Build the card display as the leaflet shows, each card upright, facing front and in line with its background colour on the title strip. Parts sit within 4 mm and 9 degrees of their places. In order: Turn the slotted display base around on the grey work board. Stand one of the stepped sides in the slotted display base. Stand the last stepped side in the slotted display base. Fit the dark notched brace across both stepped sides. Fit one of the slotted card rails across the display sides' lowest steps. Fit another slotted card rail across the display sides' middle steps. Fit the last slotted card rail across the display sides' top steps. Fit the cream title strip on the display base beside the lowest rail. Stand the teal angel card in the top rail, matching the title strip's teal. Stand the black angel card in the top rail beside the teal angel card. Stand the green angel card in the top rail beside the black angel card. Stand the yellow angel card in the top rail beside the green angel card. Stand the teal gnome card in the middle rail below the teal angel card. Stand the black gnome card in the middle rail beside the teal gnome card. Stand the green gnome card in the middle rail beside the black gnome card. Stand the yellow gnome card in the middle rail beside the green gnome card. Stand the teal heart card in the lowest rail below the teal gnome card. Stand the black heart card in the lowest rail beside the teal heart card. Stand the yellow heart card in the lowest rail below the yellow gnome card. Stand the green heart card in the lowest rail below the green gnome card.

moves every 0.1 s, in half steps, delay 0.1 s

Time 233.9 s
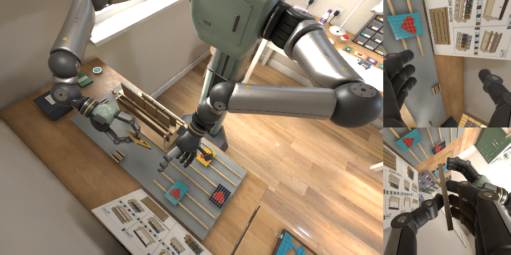C560 R467642324582548468555452569001t500488643i523506646m500507646r477508645e428587424 L502661304459580457438441449095t500557645i523444646m500444647r477445647e599573315

R431494577482496520500 L513582473529490479500
R436494585480498520500 L513584473529490479500
R443494590480498520500 L513584475529490477500
R453496595480496520500 L513584475529490477500
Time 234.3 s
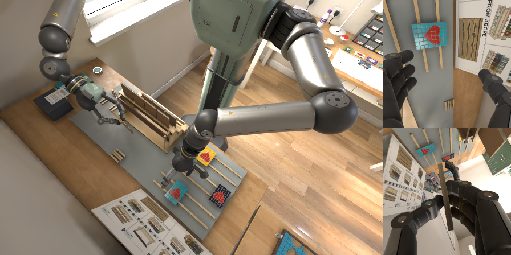C560 R451642341574555461560472575001t500488643i523506646m500507646r477508645e419579443 L505680298477594474434465433095t500557645i523444646m500444647r477445647e591580314

R465496597482496520500 L511582473527490479500
R474494602482496520500 L513584473527490479500
R486494603480496520500 L513574477524490481500
R498494606480496520500 L510556483518492486500
